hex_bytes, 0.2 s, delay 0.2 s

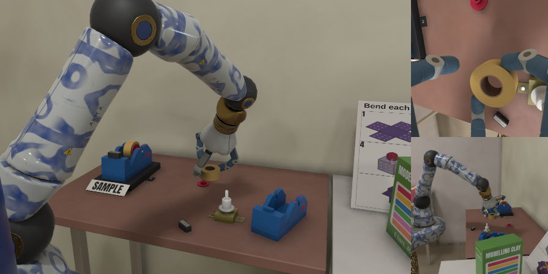R 1 337 861, -29 85 45, 46 53 -71, 55, tips 0 -34 139, 32 16 140, -33 16 140. Base. Camera 449, 0 29 96, 100 0 0

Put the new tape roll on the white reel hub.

80583D7CE7ED7FC7F1B77800800800800800800800800800800800800
